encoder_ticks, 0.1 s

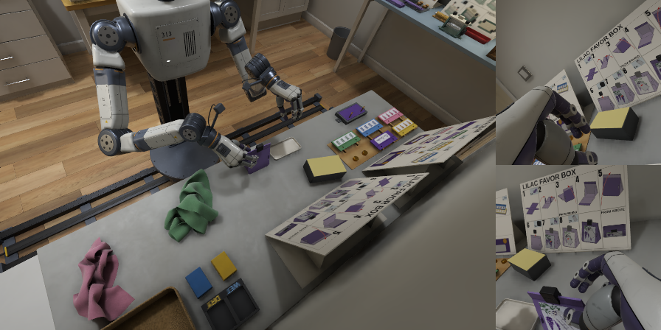R joints 38 22 -40 108 35 -58 73, 588 30 104, 8 78 -62, 100 -6 5, 29, tips 15 24 125, 23 68 126, 6 68 125, -10 40 62, -22 40 55. L joints 25 16 -18 132 162 91 -150, 562 228 168, 55 17 -82, -78 -25 -57, 23, tips 16 -11 125, 23 -49 125, 6 -50 125, -10 -43 56, -22 -42 51. Torso joints 583. Base. Camera 964 -326 802, -41 38 -83, 55 83 11
2484,2297,1592,3274,2446,1385,2874,29,15,24,125,23,68,126,6,68,125,-10,40,62,-22,40,55,2330,2226,1844,3552,3892,3082,343,23,16,-11,125,23,-49,125,6,-50,125,-10,-43,56,-22,-42,51,583,0,0,2048

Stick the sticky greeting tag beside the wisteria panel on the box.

2484,2297,1593,3274,2447,1386,2874,28,15,25,125,23,68,126,6,69,125,-10,40,66,-21,40,59,2330,2226,1844,3552,3891,3082,343,23,16,-11,125,23,-49,125,6,-50,125,-10,-43,56,-22,-42,51,583,0,0,2048
